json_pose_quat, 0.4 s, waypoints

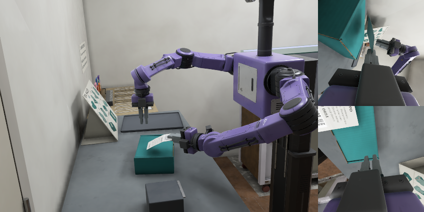R 600 -38 169, 0 0 -100, 98 -18 0, 12. L 503 117 139, 62 -78 -10, 13 -2 99, 0. Base. Camera 703 1281 624, -13 -95 -28, -99 15 -6
{"right": {"position": [0.600, -0.038, 0.169], "rotation": [0.001, 0.767, 0.641, 0.003], "gripper": 0.012}, "left": {"position": [0.503, 0.117, 0.139], "rotation": [0.642, 0.689, 0.275, 0.192], "gripper": 0.000}, "base": [0.000, 0.000, 0.000]}

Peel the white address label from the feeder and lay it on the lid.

{"left": {"position": [0.503, 0.038, 0.133], "rotation": [0.641, 0.689, 0.277, 0.193]}, "base": [0.000, 0.000, 0.001]}
